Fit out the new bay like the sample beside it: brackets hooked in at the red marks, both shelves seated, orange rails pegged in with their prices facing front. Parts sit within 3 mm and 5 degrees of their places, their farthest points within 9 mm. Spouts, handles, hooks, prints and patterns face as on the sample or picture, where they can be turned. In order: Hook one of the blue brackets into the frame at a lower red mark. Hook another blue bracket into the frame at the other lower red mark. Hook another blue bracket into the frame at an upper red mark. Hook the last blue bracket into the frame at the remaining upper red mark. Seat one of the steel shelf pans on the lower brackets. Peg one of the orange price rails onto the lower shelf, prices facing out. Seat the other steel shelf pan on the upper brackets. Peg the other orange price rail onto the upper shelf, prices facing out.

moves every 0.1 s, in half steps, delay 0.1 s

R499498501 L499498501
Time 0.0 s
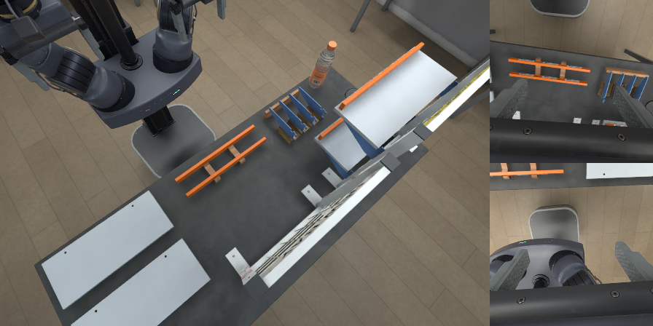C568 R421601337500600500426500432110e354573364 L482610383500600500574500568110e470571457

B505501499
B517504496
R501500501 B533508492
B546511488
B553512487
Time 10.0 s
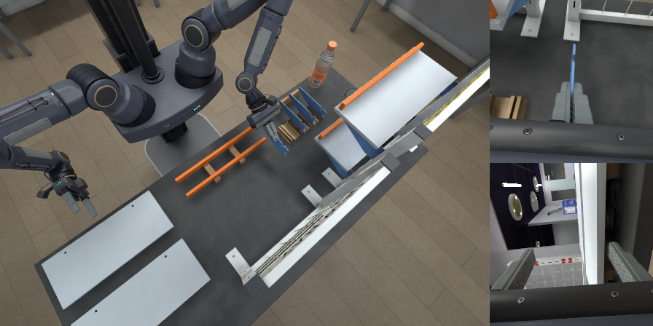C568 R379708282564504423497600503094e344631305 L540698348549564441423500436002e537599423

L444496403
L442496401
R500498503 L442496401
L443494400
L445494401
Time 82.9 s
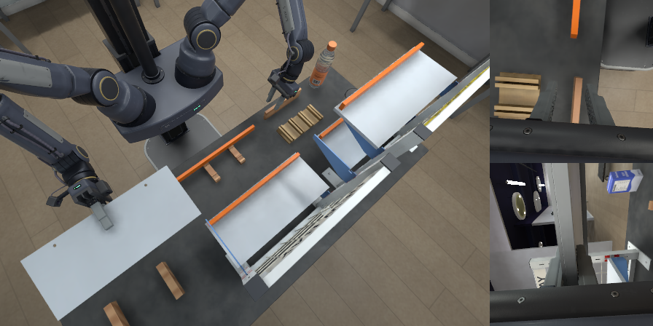C568 R428658267563503422498600502012e370584326 L539700391473594478437500577036e531598462

R560414559
R562420559
R571430559496498499500
R579438556
R588454553497498497500
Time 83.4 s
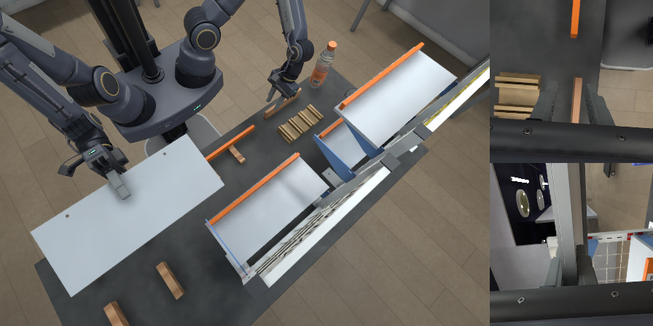C568 R447638283563502422498600501012e372573353 L539700391473594478437500577036e531598462

R595466551
R600480548497498497500
R603490545
R603498542
R606498545
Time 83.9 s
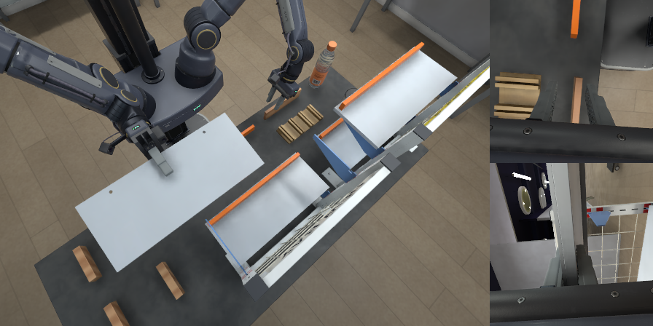C568 R470633294563500422499600500012e378575340 L539700391473594478437500577036e531598462

R606498545
R603498545
R603500540
R603500534
R594500517
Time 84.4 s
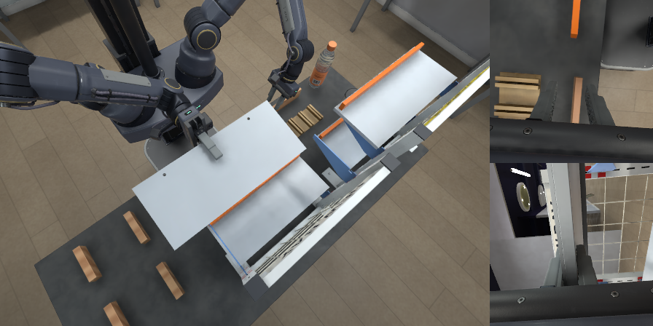C568 R500634305563501422499600500012e410585320 L539701391473594478437500577036e531598462

R586500502
R579500484
R569500471
R558500462
R550500462e525528482
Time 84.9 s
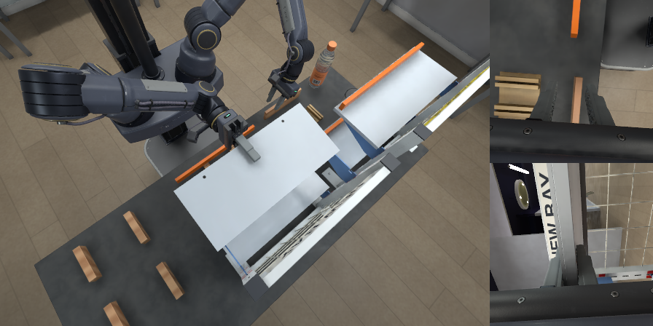C568 R521636302563501423499600500012e425593317 L539701391473594478437500577036e531598462

R533498468
R521496478
R505494489
hold
hold
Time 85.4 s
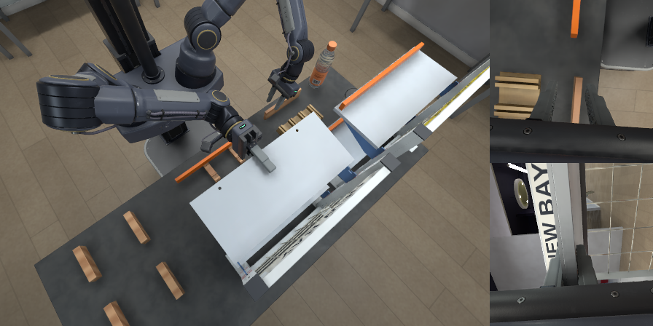C568 R527636297564500423499600500012e428596315 L539701391473594478437500577036e531598462

hold
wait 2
R496496499
R494496497 L496498499
hold
R494494500
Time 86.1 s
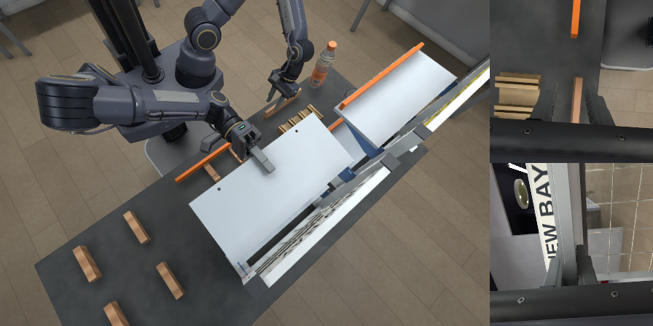C568 R526636297563500423499600500012e427596315 L539701391473594478437500577036e531598462

hold
hold
R503498494497500497504
R507498487
R511502483500500497500
R511502483
